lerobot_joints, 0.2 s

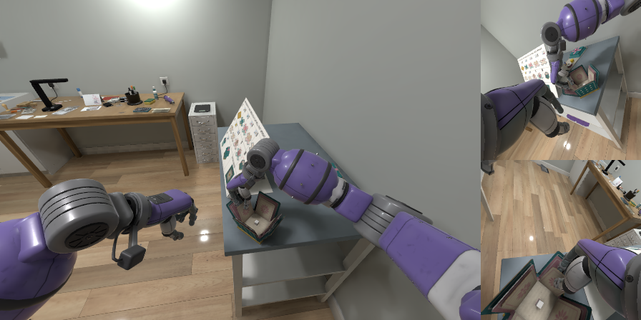R joints 71 38 -46 95 56 -81 2, 524 -164 70, -22 -15 -96, 77 59 -27, 6, tips 15 36 124, 21 57 125, 4 56 123, -13 53 122. L joints 73 38 -52 128 51 -75 21, 434 14 168, 6 -7 -100, -62 78 -9, 11, tips 15 -28 124, 15 -65 126, 7 -43 74, -10 -40 66. Torso joints 426. Base. Camera 170 -29 542, 76 -27 -60, -34 -94 0
{"right_j1.pos": 70.7, "right_j2.pos": 38.3, "right_j3.pos": -45.9, "right_j4.pos": 95.2, "right_j5.pos": 56.3, "right_j6.pos": -81.0, "right_j7.pos": 2.3, "right_grip.pos": 6, "right_thumb_x.pos": 14.8, "right_thumb_y.pos": 35.8, "right_thumb_z.pos": 123.9, "right_index_x.pos": 20.7, "right_index_y.pos": 57.0, "right_index_z.pos": 125.5, "right_middle_x.pos": 4.1, "right_middle_y.pos": 55.7, "right_middle_z.pos": 123.4, "right_ring_x.pos": -13.4, "right_ring_y.pos": 53.0, "right_ring_z.pos": 122.3, "left_j1.pos": 73.0, "left_j2.pos": 37.8, "left_j3.pos": -52.4, "left_j4.pos": 127.5, "left_j5.pos": 51.4, "left_j6.pos": -75.2, "left_j7.pos": 20.6, "left_grip.pos": 11, "left_thumb_x.pos": 14.9, "left_thumb_y.pos": -28.2, "left_thumb_z.pos": 124.5, "left_index_x.pos": 15.1, "left_index_y.pos": -65.4, "left_index_z.pos": 125.6, "left_middle_x.pos": 6.6, "left_middle_y.pos": -43.1, "left_middle_z.pos": 73.8, "left_ring_x.pos": -10.0, "left_ring_y.pos": -40.0, "left_ring_z.pos": 65.7, "t1.pos": 426.0, "forward.pos": 0.0, "left.pos": 0.0, "turn_left.pos": 0.0}

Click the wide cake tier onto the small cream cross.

{"right_j1.pos": 72.3, "right_j2.pos": 37.9, "right_j3.pos": -45.6, "right_j4.pos": 95.3, "right_j5.pos": 57.0, "right_j6.pos": -82.7, "right_j7.pos": 2.6, "right_grip.pos": 6, "right_thumb_x.pos": 14.9, "right_thumb_y.pos": 35.9, "right_thumb_z.pos": 123.8, "right_index_x.pos": 20.7, "right_index_y.pos": 56.5, "right_index_z.pos": 125.1, "right_middle_x.pos": 4.1, "right_middle_y.pos": 56.0, "right_middle_z.pos": 123.5, "right_ring_x.pos": -13.4, "right_ring_y.pos": 52.6, "right_ring_z.pos": 122.3, "left_j1.pos": 73.0, "left_j2.pos": 37.8, "left_j3.pos": -52.4, "left_j4.pos": 127.5, "left_j5.pos": 51.4, "left_j6.pos": -75.2, "left_j7.pos": 20.6, "left_grip.pos": 11, "left_thumb_x.pos": 14.6, "left_thumb_y.pos": -27.5, "left_thumb_z.pos": 124.5, "left_index_x.pos": 15.0, "left_index_y.pos": -65.1, "left_index_z.pos": 124.8, "left_middle_x.pos": 6.5, "left_middle_y.pos": -43.2, "left_middle_z.pos": 74.0, "left_ring_x.pos": -10.5, "left_ring_y.pos": -40.2, "left_ring_z.pos": 65.3, "t1.pos": 426.1, "forward.pos": 0.0, "left.pos": 0.0, "turn_left.pos": 0.0}
